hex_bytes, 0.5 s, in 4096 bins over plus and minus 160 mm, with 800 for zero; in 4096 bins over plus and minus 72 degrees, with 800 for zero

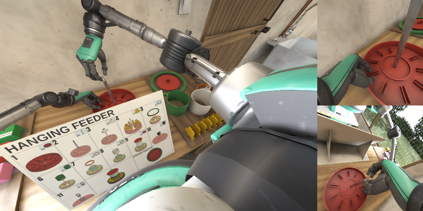R -230 286 371, -1 100 -3, -31 -3 -95, 23, tips 15 28 124, 24 67 125, 6 66 125, -10 40 66, -21 39 59. L -324 490 364, 42 91 0, 4 -2 -100, 6, tips 15 -32 124, 15 -61 125, 6 -44 74, -10 -40 66, -22 -39 60. Base. Head -31 50. Camera 518, 2 80 60, 100 -3 0

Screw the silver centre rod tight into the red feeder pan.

8047FD9838058097F5C4A7FB7C38078078137FD80081E8068007FF816800800800800800800800800800F1C80080080080080080080E80E800800800800800800800800800800800800
